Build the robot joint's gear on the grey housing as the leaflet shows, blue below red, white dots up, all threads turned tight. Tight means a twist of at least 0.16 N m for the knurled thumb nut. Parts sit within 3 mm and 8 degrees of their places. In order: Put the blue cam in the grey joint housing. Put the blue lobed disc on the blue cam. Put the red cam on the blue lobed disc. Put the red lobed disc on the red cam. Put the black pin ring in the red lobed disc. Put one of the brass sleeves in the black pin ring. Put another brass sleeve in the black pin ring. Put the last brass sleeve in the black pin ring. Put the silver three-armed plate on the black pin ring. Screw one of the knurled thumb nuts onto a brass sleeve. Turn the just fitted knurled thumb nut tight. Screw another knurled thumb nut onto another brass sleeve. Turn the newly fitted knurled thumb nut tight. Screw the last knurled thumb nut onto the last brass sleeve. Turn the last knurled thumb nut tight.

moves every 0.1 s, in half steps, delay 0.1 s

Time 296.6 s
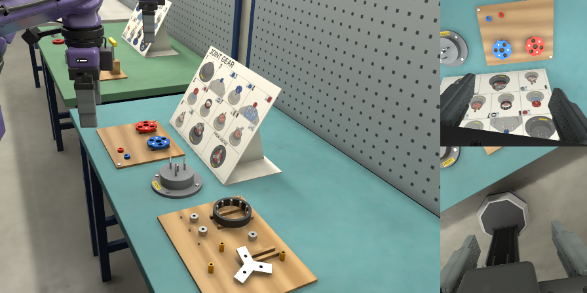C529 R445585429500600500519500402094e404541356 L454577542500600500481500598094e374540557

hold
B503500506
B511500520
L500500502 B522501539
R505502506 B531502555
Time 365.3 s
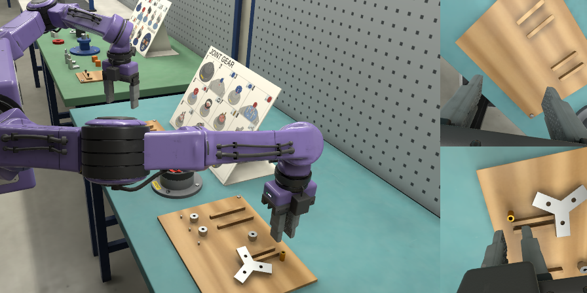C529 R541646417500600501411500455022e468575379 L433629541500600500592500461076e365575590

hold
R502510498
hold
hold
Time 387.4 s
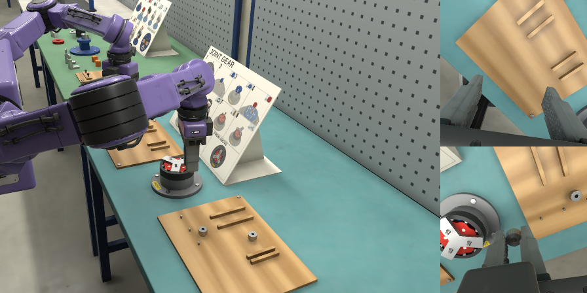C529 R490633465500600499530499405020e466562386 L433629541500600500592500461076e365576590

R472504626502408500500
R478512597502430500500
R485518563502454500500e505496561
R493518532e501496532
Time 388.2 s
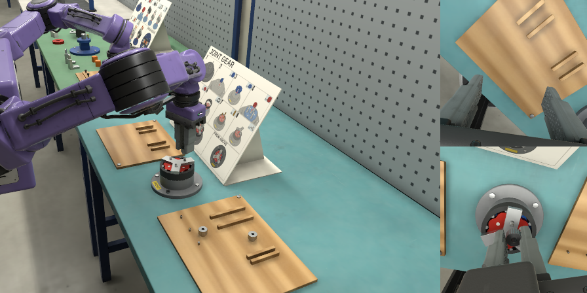C529 R484635488500600500578500438020e470560408 L433629541500600500592500461076e365575590

R500504502500506500500
R500510502500512500500
R500514504500518500500
R500516504500520500500
hold
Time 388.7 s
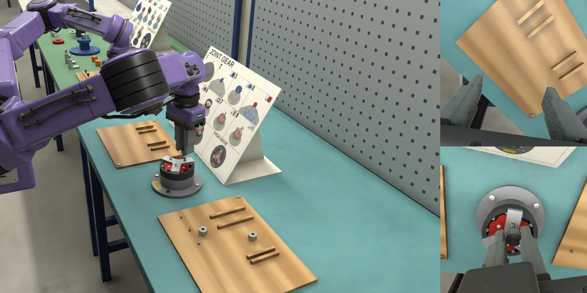C529 R484636488500600500575500434020e470560408 L433629541500600500592500461076e365576590

hold
R500502500
hold
hold
R500506500500498500500
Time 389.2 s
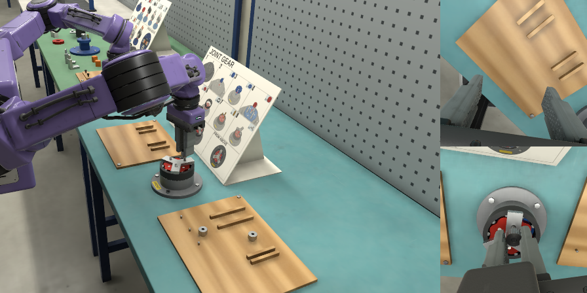C529 R484638489500600500571500430020e470561409 L433629541500600500592500461076e365576590

R500512500500494500500
R500516500
R500516500500504500500
R500512500500548500500
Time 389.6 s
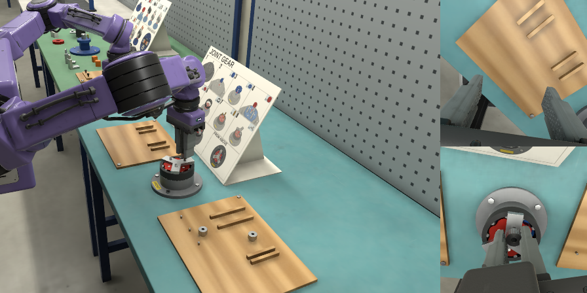C529 R484639489500600500572500431020e471561409 L433629541500600500592500461076e365576590

R500508500500598500500
R500504500500640498500
R500502500500662498500
R500502500500670500500
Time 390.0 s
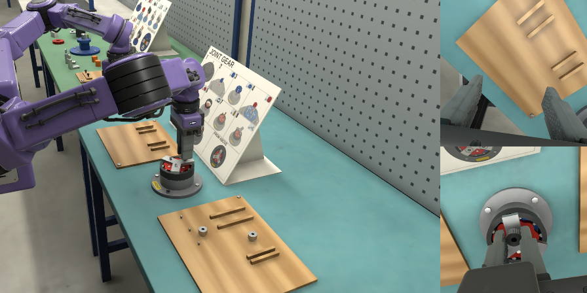C529 R484640489500600500534500406020e471562409 L433629541500600500592500461076e365575590

R500502500500672500500
R500502500500674500500
R500502500500674500500e498496504
R500502500500674500500
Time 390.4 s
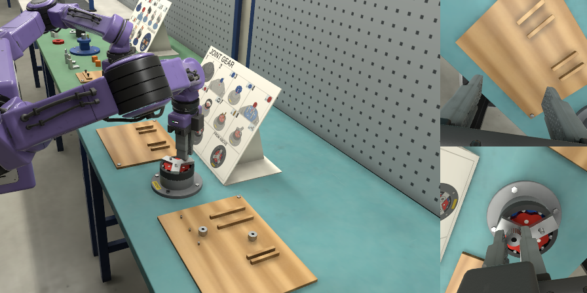C529 R484640489500600500448500414020e471562409 L433629541500600500592500461076e365576590

R500502500500674500500
R500502500500674500500
R500502500500674500500
R500502500500674500500
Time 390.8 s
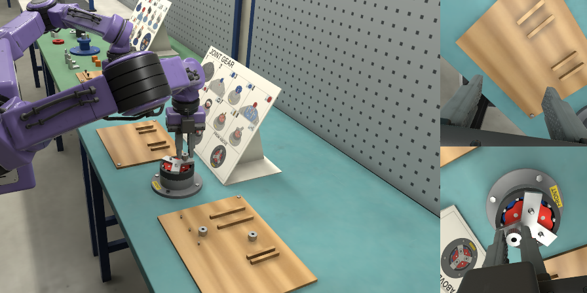C529 R484640489500600500401500487020e471561410 L433629541500600500592500461076e365576590

R500502500500674500500
R500502500500676500500
R500502500500676500500
R500502500500674500500
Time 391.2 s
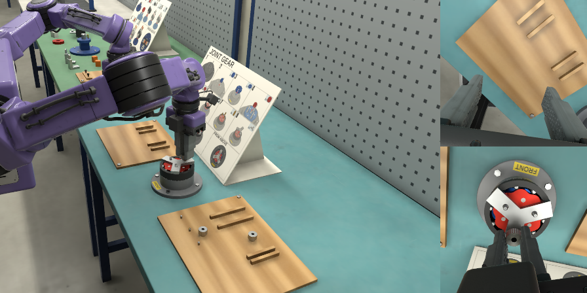C529 R484641489500600500428500570020e471562410 L433629541500600500592500461076e365576590

R500502500500674500500
R500502500500674500500e498494502
R500502500500674500500
R500502500500674500500
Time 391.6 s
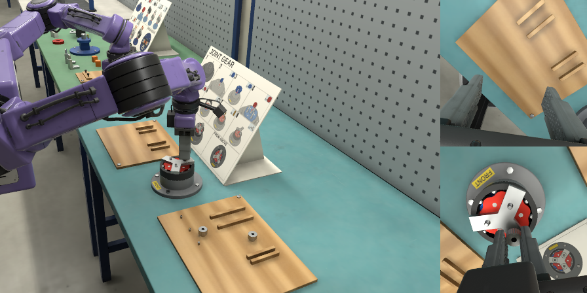C529 R484641489500600500510500600020e471562410 L433629541500600500592500461076e365576590

R500502500500674500500
R500502500500674500500
R500502500500674500500
R500502500500674500500
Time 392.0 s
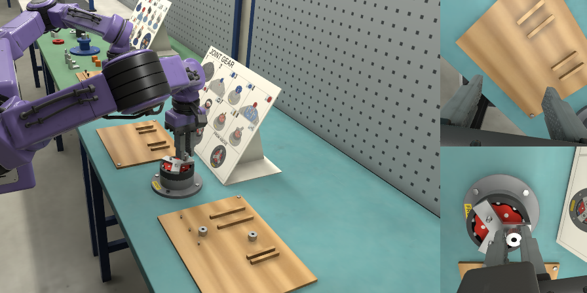C529 R484641489500600500584500554020e470561410 L433629541500600500592500461076e365575590

R500502500500666500500
R500502500500624500500
R500502500500576500500
hold
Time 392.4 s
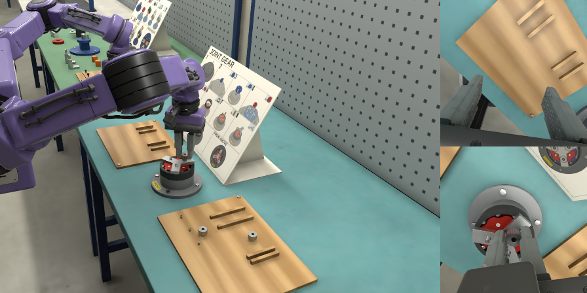C529 R484641489500600500599500484020e470561410 L433629541500600500592500461076e365575590

hold
hold
hold
hold
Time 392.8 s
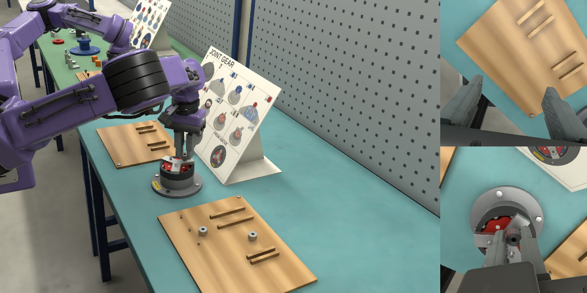C529 R484641489500600500595500469020e470561410 L433629541500600500592500461076e365575590

R500500500500450500510
R500500502500400500505
R502498502500354500500
R500498502500336500500
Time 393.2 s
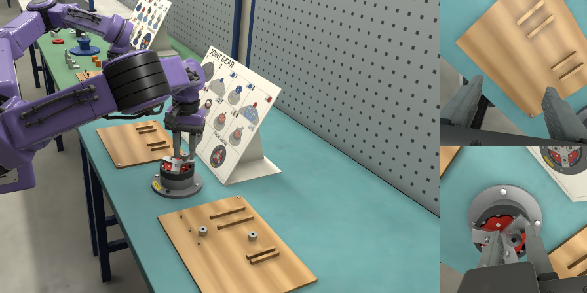C529 R484641489500600500600500495025e470561410 L433629541500600500592500461076e365575590

R500498500500328500500
R500500500500328500500
R500500500500326500500
R500500500500326500500
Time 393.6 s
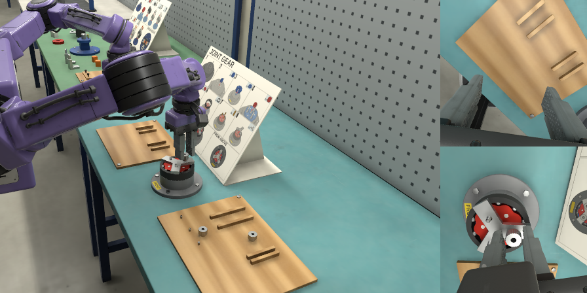C529 R484641489500600500576500565025e471561410 L433629541500600500592500461076e365575590

R500500500500326500500
R500500500500326500500
R500500500500326500500
R500500500502326500500
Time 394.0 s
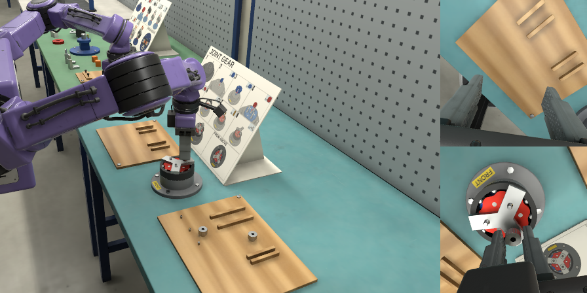C529 R484641489499600500485500599025e471562410 L433629541500600500592500461076e365575590

R500500500502326500500
R500500498502326500500
R500500498500326500500
R500500500500326500500
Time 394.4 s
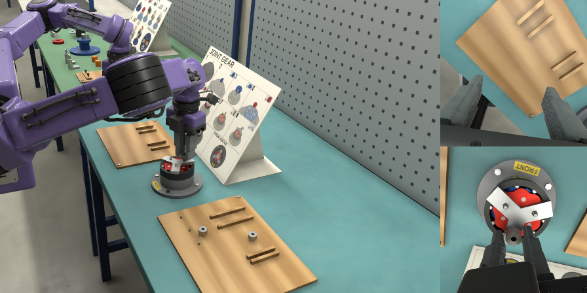C529 R485641489500600500414500550025e471562410 L433629541500600500592500461076e365575590

R500500500500326500500
R500500500500326500500
R500500500500326500500
R500500500500326500500
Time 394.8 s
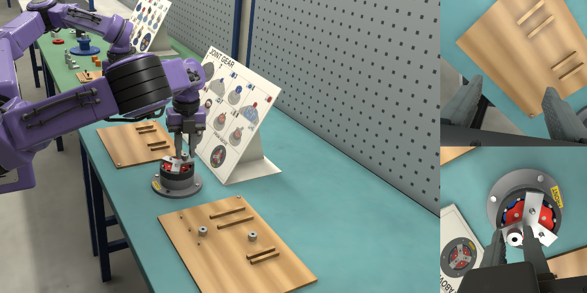C529 R485641489500600500407500464025e471562410 L433629541500600500592500461076e365575590

R500498500500326500500
R500498500500326500500
R500498500500326500500
R500500500500326500500
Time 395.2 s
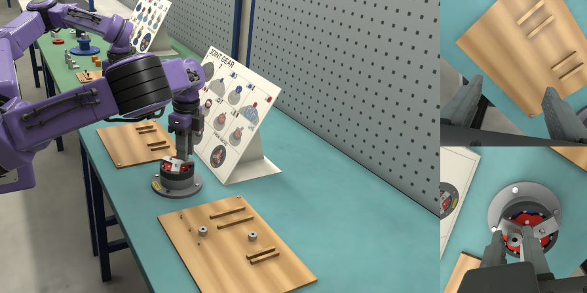C529 R485641489500600500470500405025e471562409 L433629541500600500592500461076e365575590

R500500500500324500500
R500500500500342500487
R500500500500424500500
R500500500500524500500e498494504
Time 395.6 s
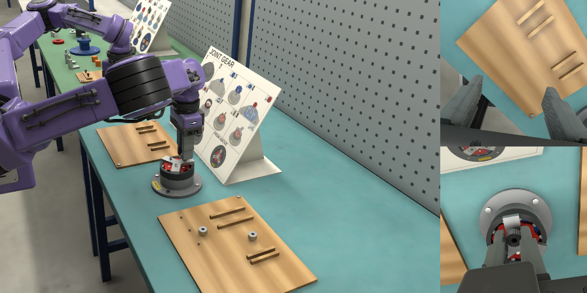C529 R485641489500600500554500416019e471562409 L433629541500600500592500461076e365575590

R500500500500606500500
R500500500500650500500
R500500500500666500490
R500500500500672500500
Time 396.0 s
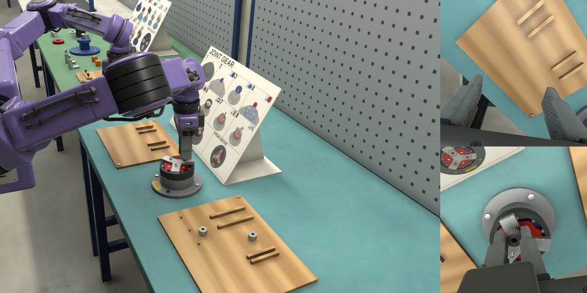C529 R485641489500600500512500401019e471562409 L433629541500600500592500461076e365575590

R500500500500674500500
R500500502500674500500
R500500502500674500500
R500500502500674500500
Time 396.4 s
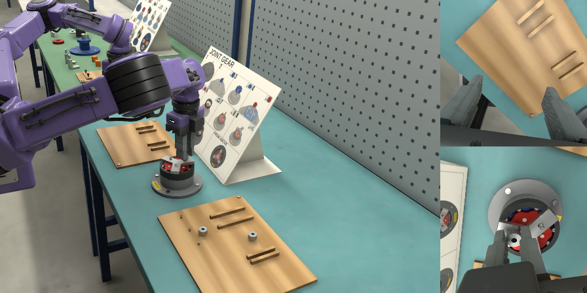C529 R485641489500600500430500428019e471562410 L433629541500600500592500461076e365575590

R500500502500674500500
R500500502500674500500
R500500502500674500500
R500500502500674500500e498496502
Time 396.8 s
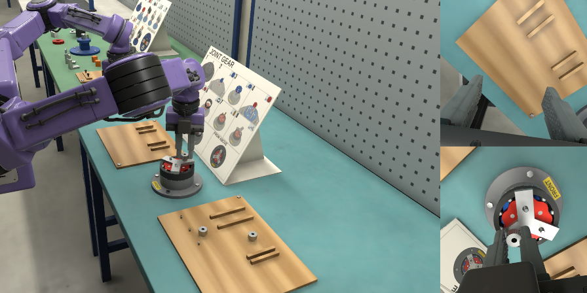C529 R484641488500600499400500510019e471562410 L433629541500600500592500461076e365575590

R502500502500674500500
R502500502500674500500
R502500502500674500500
R502500502500674498500
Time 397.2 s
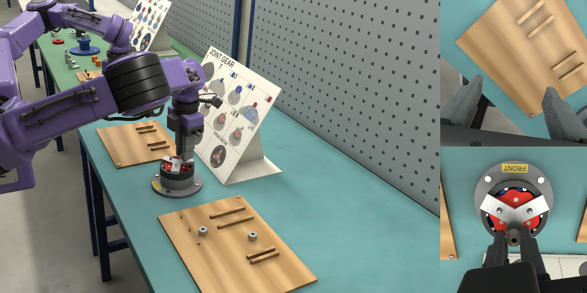C529 R484641489499600500445500584019e471561410 L433629541500600500592500461076e365575590

R502500502500674498500
R502500502500674498500
R502500502500674498500
R502500500500674500500e496494502
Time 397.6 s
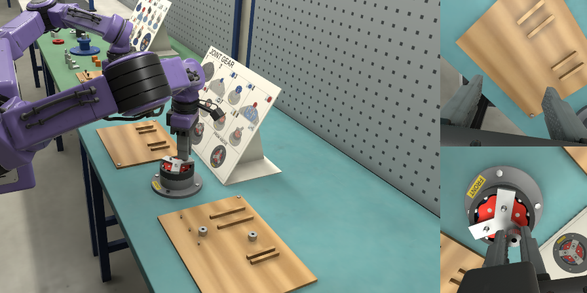C529 R484641489500600500531500595019e471561410 L433629541500600500592500461076e365575590

R502500500500674500500
R502500500500676500500
R502500500500676500500
R502500500500666500500
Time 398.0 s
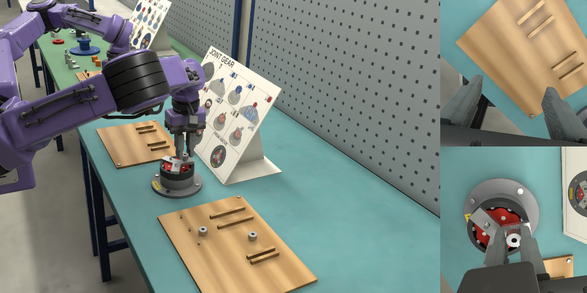C529 R484641489500600500594500534019e470561410 L433629541500600500592500461076e365576590

R502500500500624500500
R500500500500576500500
hold
hold
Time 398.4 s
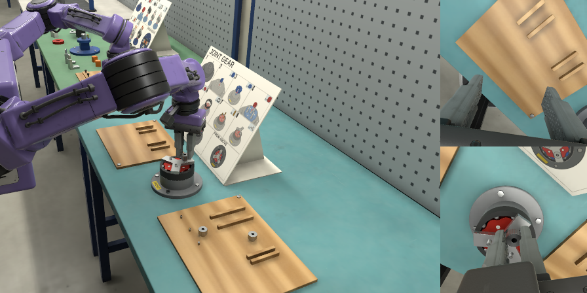C529 R484641489500600500597500474019e470561410 L433629541500600500592500461076e365576590

hold
hold
hold
R500500500500450500510
R500500500500400500505
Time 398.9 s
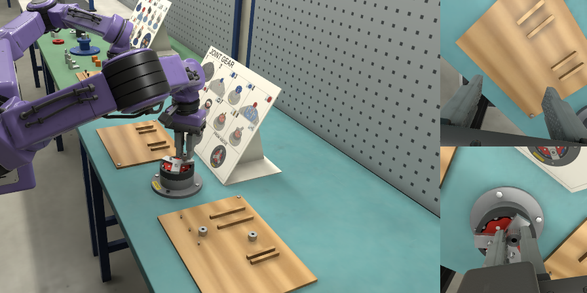C529 R484641489500600500595500469019e470560410 L433629541500600500592500461076e365576590

R500500500500356500500
R500500500500336500500
R500500500500330500500
R500500500500326500500
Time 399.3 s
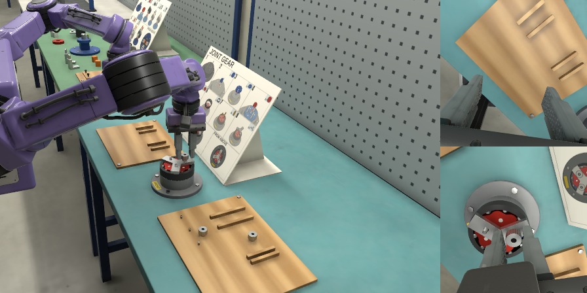C529 R484641489500600500597500526024e470561410 L433629541500600500592500461076e365576590

R500498500500326500500
R500498500500326500500
R500500500500326500500
R500500498500326500500
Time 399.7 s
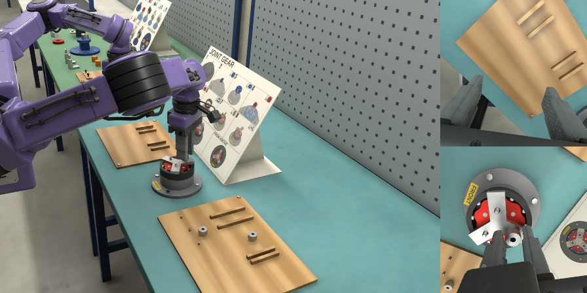C529 R484641489500600500530500595024e471561410 L433629541500600500592500461076e365576590

R500500498500326500500
R500500498500326500500
R500500500502326500500
R500500500502326500500
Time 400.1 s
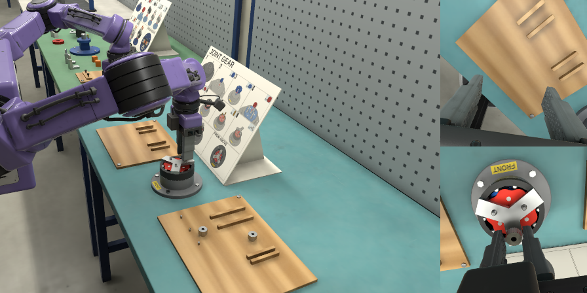C529 R485641489500600499444500583024e471562410 L433629541500600500592500461076e365576590

R500500500500326500500
R500500500500326500500
R500500500500326500500
R500500500500326500500
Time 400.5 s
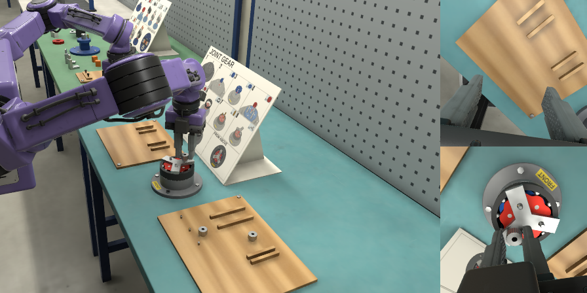C529 R485641489500600500402500519024e471562410 L433629541500600500592500461076e365576590

R500500500500326500500
R500500500500324500500
R500500500500324500500
R500500500500326500500
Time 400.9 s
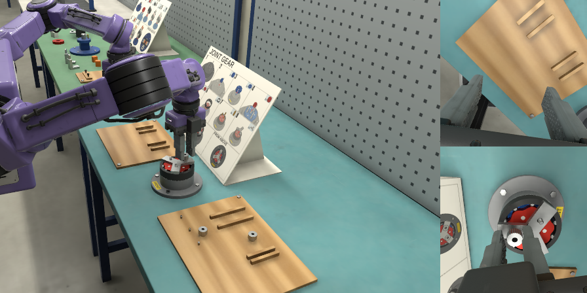C529 R485641489500600500432500427024e471562410 L433629541500600500592500461076e365576590

R500500500500326500500
R500500500500326500500
R500500500500326500500
R500498500500342500488
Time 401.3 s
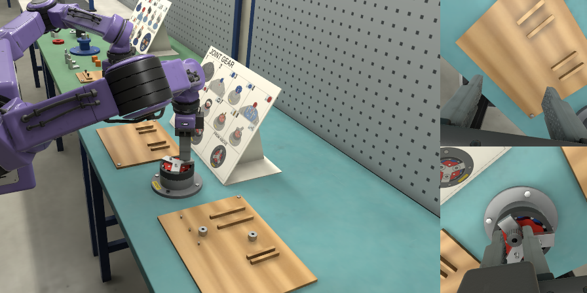C529 R485641489500600500515500401024e471562409 L433629541500600500592500461076e365576590

R500498500500426500500
R500500500500524500500e498492504
R500500500500606500500
R500500500500650500500
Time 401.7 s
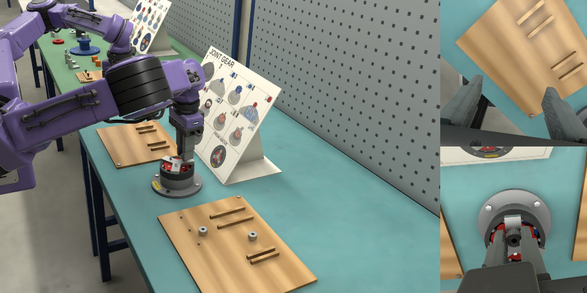C529 R485641489500600500549500413020e471563409 L433629541500600500592500461076e365576590

R500500500500666500490
R500500500500672500500
R498500500500672500500
R498500502500674500500
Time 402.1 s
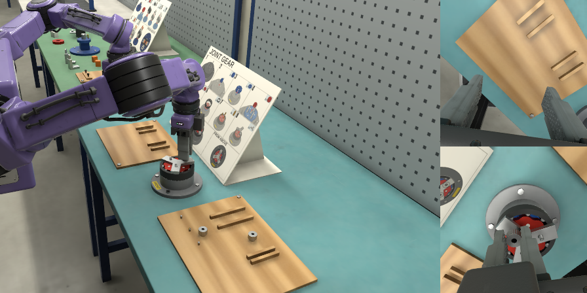C529 R485641489500600500479500402020e471562410 L433629541500600500592500461076e365575590

R500500502500674500500
R500500502500674500500
R500500502500674500500
R500498502500674500500
